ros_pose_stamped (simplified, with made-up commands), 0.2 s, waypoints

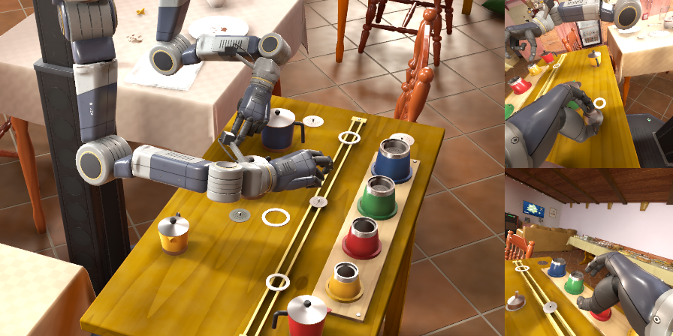R 540 -150 169, 18 66 -73, 75 39 54, 51, tips 15 14 124, 23 80 125, 6 80 125, -10 40 66, -21 39 60. L 286 49 83, -36 -19 -91, -34 94 -7, 28, tips 16 -24 124, 23 -67 125, 6 -67 125, -10 -42 56, -22 -42 51. Base. Camera 908 -1452 1159, -29 76 -59, 93 36 0
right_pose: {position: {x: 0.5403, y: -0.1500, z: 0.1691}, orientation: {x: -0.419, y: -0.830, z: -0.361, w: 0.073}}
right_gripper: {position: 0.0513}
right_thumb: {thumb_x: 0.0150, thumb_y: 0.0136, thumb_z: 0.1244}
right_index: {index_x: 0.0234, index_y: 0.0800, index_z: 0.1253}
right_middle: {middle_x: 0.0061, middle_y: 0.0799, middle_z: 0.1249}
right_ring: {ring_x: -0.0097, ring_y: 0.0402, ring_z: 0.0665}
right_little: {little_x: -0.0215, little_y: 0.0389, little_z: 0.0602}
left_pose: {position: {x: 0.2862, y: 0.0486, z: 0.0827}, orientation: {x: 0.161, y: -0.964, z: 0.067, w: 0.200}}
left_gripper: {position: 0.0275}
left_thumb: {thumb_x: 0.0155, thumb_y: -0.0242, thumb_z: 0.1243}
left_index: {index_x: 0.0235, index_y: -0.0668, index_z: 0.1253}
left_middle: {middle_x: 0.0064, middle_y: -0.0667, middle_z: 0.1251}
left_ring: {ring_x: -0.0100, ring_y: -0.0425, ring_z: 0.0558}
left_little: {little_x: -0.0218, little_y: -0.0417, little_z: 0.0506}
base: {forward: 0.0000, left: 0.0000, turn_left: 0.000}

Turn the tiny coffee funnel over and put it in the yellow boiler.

right_pose: {position: {x: 0.4991, y: -0.1468, z: 0.1911}, orientation: {x: -0.371, y: -0.803, z: -0.456, w: 0.097}}
right_gripper: {position: 0.0521}
right_thumb: {thumb_x: 0.0152, thumb_y: 0.0130, thumb_z: 0.1244}
right_index: {index_x: 0.0238, index_y: 0.0801, index_z: 0.1253}
right_middle: {middle_x: 0.0061, middle_y: 0.0804, middle_z: 0.1249}
right_ring: {ring_x: -0.0098, ring_y: 0.0405, ring_z: 0.0660}
right_little: {little_x: -0.0215, little_y: 0.0389, little_z: 0.0591}
left_pose: {position: {x: 0.3039, y: 0.0354, z: 0.1015}, orientation: {x: 0.224, y: -0.927, z: 0.098, w: 0.284}}
left_gripper: {position: 0.0128}
left_thumb: {thumb_x: 0.0160, thumb_y: -0.0340, thumb_z: 0.1225}
left_index: {index_x: 0.0228, index_y: -0.0625, index_z: 0.1245}
left_middle: {middle_x: 0.0063, middle_y: -0.0609, middle_z: 0.1231}
left_ring: {ring_x: -0.0101, ring_y: -0.0427, ring_z: 0.0556}
left_little: {little_x: -0.0213, little_y: -0.0413, little_z: 0.0514}
base: {forward: -0.0001, left: 0.0000, turn_left: 0.000}
